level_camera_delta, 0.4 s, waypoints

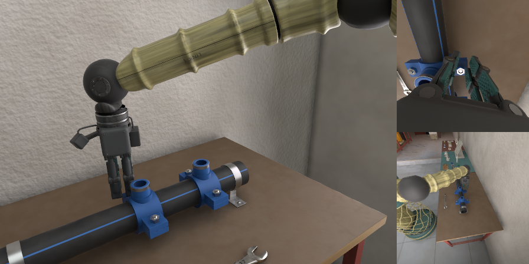R -181 352 582, 0 100 0, -25 0 97, 24. Camera 453, -2 37 93, 100 4 0

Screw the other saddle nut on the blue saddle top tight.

R502502494500461500485
